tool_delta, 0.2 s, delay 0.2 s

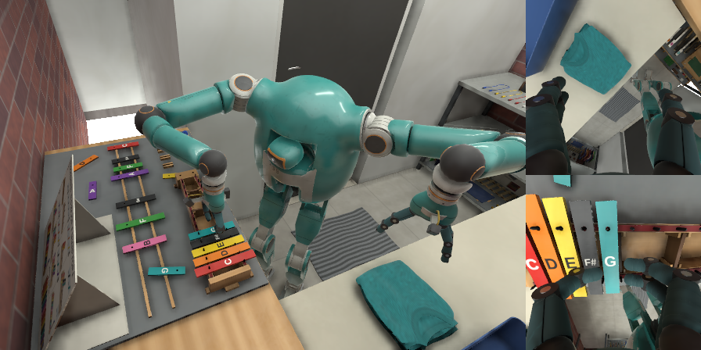R -92 737 619, -1 100 -2, -43 2 90, 27, tips 0 -23 130, 12 21 131, -12 21 131. L 400 566 456, 0 100 0, -89 0 46, 126, tips 0 75 145, 12 -74 147, -12 -74 147. Base. Camera 1646, 5 65 76, 100 -8 0

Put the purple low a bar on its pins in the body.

R530558485500500500499t500500500i500500500m500500500 L500500500500500500500
